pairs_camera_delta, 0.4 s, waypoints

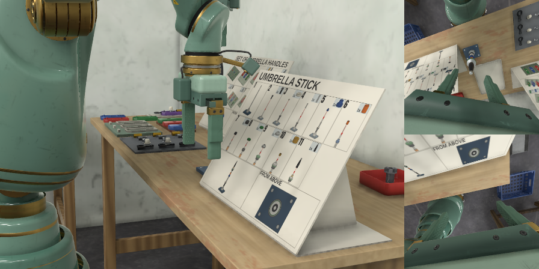R -3 16 899, -2 98 19, 36 19 -91, 110. L 42 -221 1249, -1 98 19, 17 -18 97, 60. Base. Camera 353, 1 -98 -19

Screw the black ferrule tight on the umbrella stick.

R: position x=+0 y=+1 z=+0 | L: position x=-52 y=-31 z=+18 rotation rx=+0.1 ry=-0.8 rz=+0.2 | base forward=+0 left=+0 turn_left=+0.0
